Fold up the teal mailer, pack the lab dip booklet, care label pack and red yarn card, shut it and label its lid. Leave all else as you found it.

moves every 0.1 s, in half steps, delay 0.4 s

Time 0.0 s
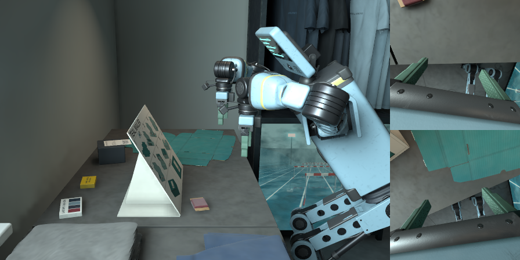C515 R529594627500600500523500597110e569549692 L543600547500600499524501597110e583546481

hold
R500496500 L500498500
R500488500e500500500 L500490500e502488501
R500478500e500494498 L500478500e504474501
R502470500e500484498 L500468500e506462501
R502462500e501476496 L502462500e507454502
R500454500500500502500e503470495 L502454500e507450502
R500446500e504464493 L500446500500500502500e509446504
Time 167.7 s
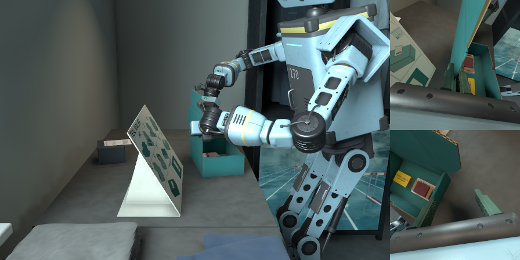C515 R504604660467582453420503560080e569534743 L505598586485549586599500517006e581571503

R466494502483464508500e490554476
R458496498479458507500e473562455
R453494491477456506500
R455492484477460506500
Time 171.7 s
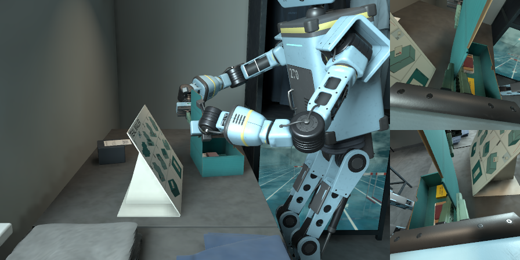C515 R498599628518549414402500479007e552556715 L505598586486548586599500516006e581571503

L530496497500496500540
L527496493500496500533
L519492475
L510488454
L505486445
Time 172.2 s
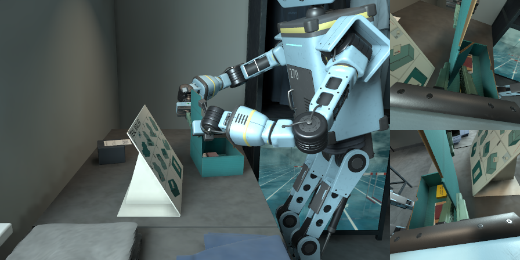C515 R498599628518549414402500480007e552556715 L508597586484549586598500518036e584571500

L497484447
L458476455
L414466461498500499508e437472521
L393456474493502498500e414462535
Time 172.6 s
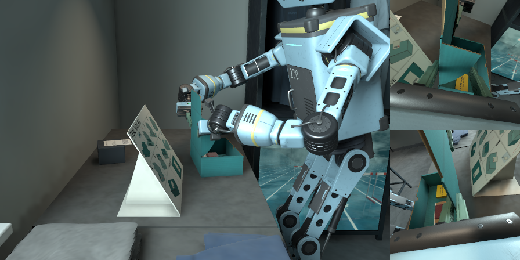C515 R498599628517549414402500480007e552556715 L512595579483549586598501519062e589569495

L397452490487502497500e408452545
L418448526476500494500
L438442558464500494500
L456448583455500492500
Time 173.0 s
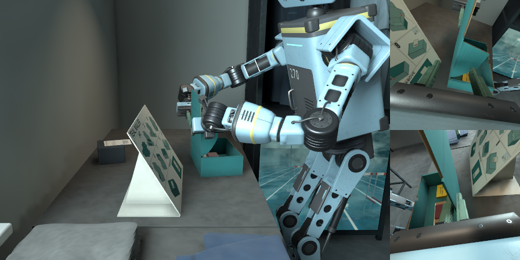C515 R498599628517549414402500480007e552555715 L500589570483550585598500519070e578563498

L470454590453498493500
L483456591455498494500
L494460586457500494500
L504466575462500495500
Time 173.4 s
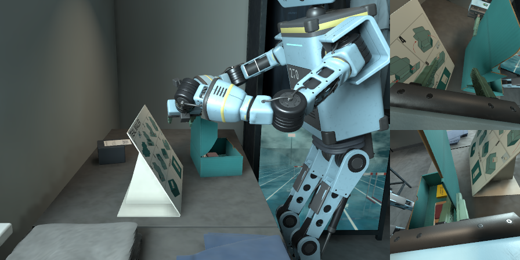C515 R498599628517549414402500480007e552555715 L483578577487566574598499518070e558549510

L510470566466500496500
L517476553468498493500
L520476547468498493500
L513484528479500497500
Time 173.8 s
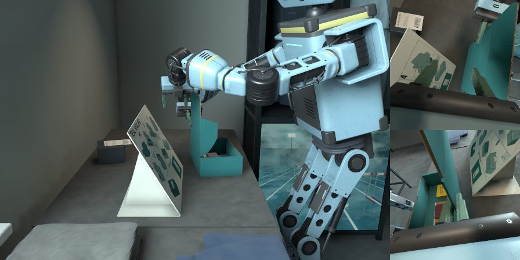C515 R498599628517549414402500480007e552555715 L479568596491587548598500518070e546534529

hold
L501500498
hold
hold
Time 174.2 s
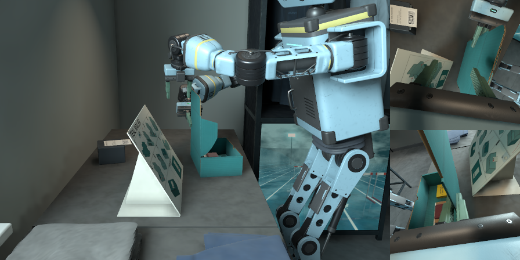C515 R498599628517549414402500480007e552555715 L483563608495596526598500519070e542525544

L503500505
L520500514500504500500
L538502522500508500500e502504489
L550508519e503510479
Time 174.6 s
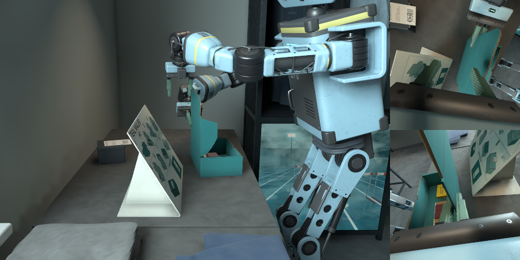C515 R498599628517549414402500480007e552555715 L483563607495597525598500519070e542525544

L554514512
L554530510
L549544509
L541556507
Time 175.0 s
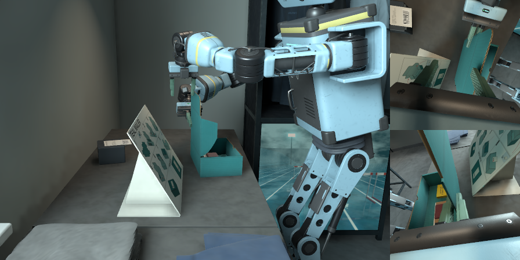C515 R498599628517549414402500480007e552555715 L488563611495597525599501516070e542526541

L530558505500500498477
L519552504503500485500
L513542503504500472500
L504538501504500466500
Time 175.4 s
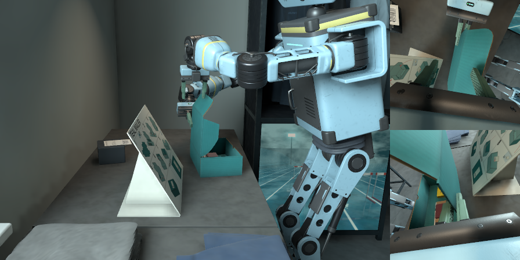C515 R498599628517549415402499480008e552556715 L499569613496597526599500516070e544533536

R502496500500502498540 L502536501506500466500
R511496503500504498540 L502524501503500479500
R519496512500504498540 L500512500501500494500
R524496515500504500531
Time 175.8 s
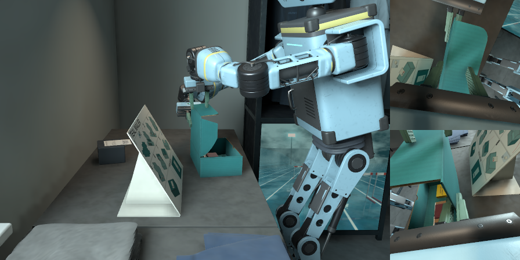C515 R498599628517549414402500480007e552555715 L503578613509596528598486515047e545538539

R523496517500506500500
R509494531
R495490547
R488488552
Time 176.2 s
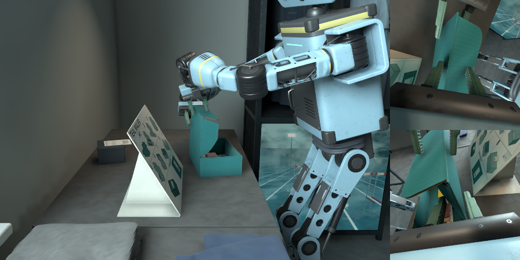C515 R501598629515549414402500483053e555555720 L504581614523593530595472515047e545539542

R480490552500500500540e501484514 L500504498
R448502548511500502540e474480488 L511508502498500509500
R414518535521500503533e447480451 L523514503497500515503
R403536499530498503500e428482417 L530518503498500517500
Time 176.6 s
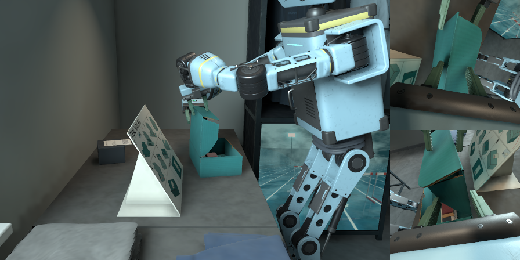C515 R502596637513549414401500485062e559554725 L504582614523593530595472515047e545539542

R410552466534500504500e425484395 L530520503498498517500e508512467
R436564439536500506500 L529520501498498517500
R462570427537500508500 L529520501496500519500
R487576421534502506500 L530524503496500517500
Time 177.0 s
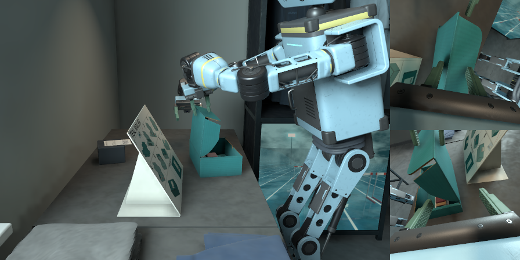C515 R489598646512557419401500485110e549549716 L508583614516595528597479515051e546542538

R499576418530502505500 L525524502498500517500
R506572424521500503500 L515516501498500511500
R513564435515500503500
R520548456509502502500
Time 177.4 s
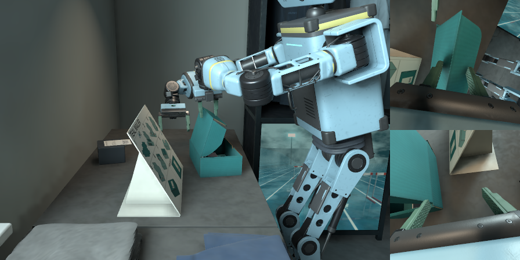C515 R477614631510578438401500484109e540549694 L516587616502596526599494516051e548544533

R524530474
R518514489502500501500
hold
hold
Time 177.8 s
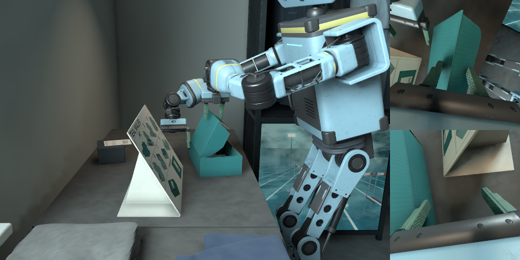C515 R480627617508585448401500485109e539553680 L518588616498596526599498515051e548545531

hold
L511520502499500513504
L526538504495500524506
L532548505494500528500
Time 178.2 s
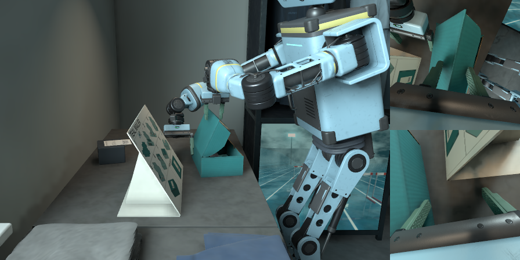C515 R482629616508586449401500484109e540554681 L518588616498597526599498515051e548545531

L530550503497500530500
L523554503497498530500
L516554500494498528503
L510552500494500526500
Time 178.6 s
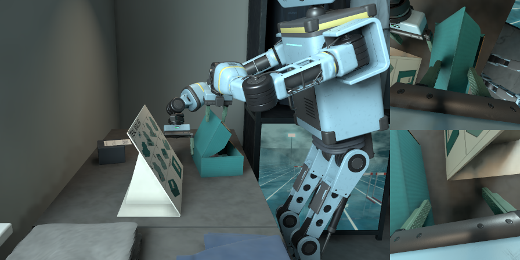C515 R483629616508586449401500484109e540554681 L522593616488596524598509515057e550548530

L506544501496500526500
R502502500 L502540500496500526500
L498532499497500523500
L496520499497498513500
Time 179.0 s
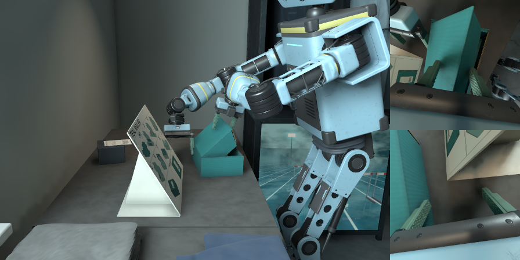C515 R482629616508586449401500484109e540554681 L528604617465591521594532514062e553554529

hold
L491506498
L491506498500500500500
hold
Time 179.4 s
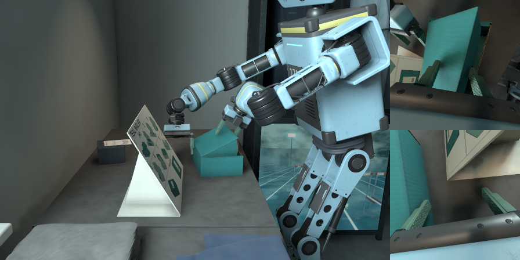C515 R482629616508586449401500485109e540554681 L530609618452585519588546513062e555559530

L491504498500500500518
L498504499502500489500
L504504501503500479500
L508502500504498474500
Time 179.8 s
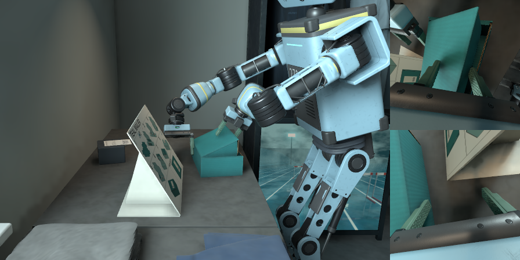C515 R482629616508586449401500485109e540554681 L530610618451585519587547513062e555559530

L513504501504500474524
L519516502501500479500e500500500
L521526503501500487500e503506503
L519534504
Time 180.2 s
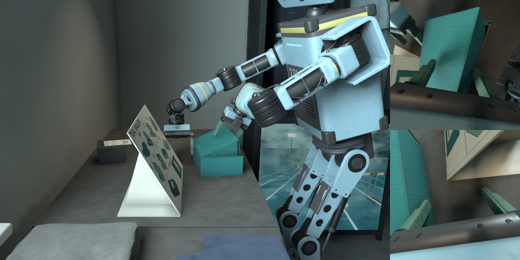C515 R483629616508586449401500484109e540554681 L530610618460590520592537514080e555558530

L515536503501500496500
L509532502
L504526501
hold
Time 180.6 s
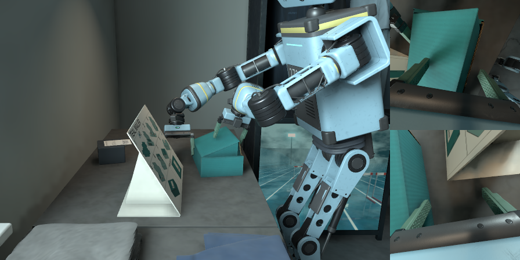C515 R483629616508586449401500485109e540554682 L535615618472593522596526515104e556560530

hold
hold
hold
hold
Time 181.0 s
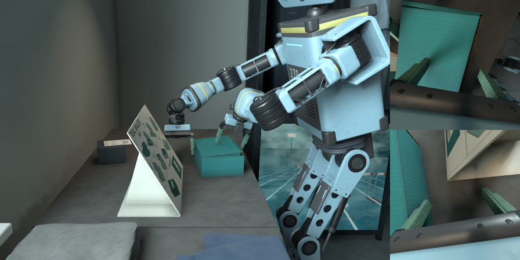C515 R483629616508586449401500485109e540554681 L535618618471593522595526515104e557562530

L500498500500500498500
L500482498499500502500
L496468491499502513500
L491462480497502521500
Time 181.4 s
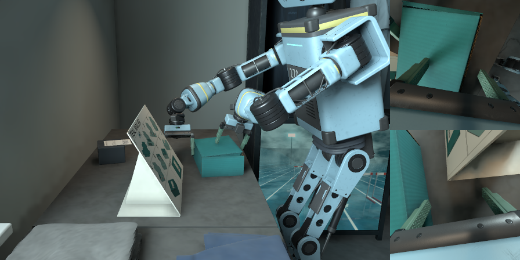C515 R483629616508586449401500485109e540554681 L535618618470593522595527515104e557562530

L489470478497502521500
L483476481496502519500
L479486489497502515500
L480494495498502509500
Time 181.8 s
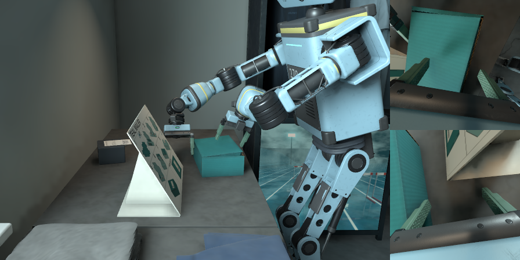C515 R483629616508586449401500485109e540554682 L535612616461590520592536514104e556560528

L487500497499500504500
hold
hold
hold
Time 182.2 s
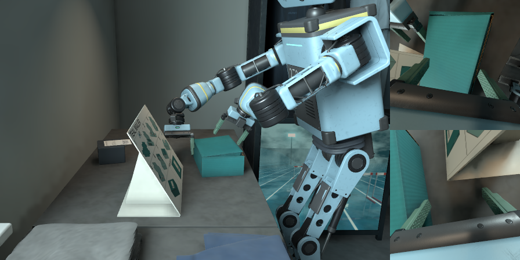C515 R483629616508586449401500485109e540554682 L531609614452586519588547512104e556558526

hold
L500502500
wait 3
L498502500
L496502501
L496502499
L496500499
L496500499
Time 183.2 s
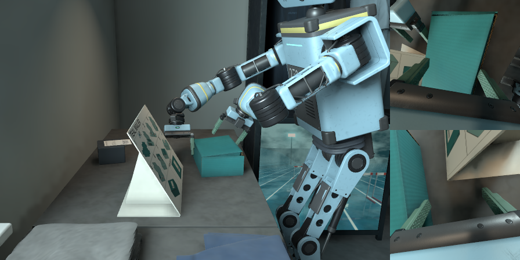C515 R483629616508586449401500485109e540554682 L530609613451585519587547512104e556558526

hold
L496492499
L494484499
L494476499
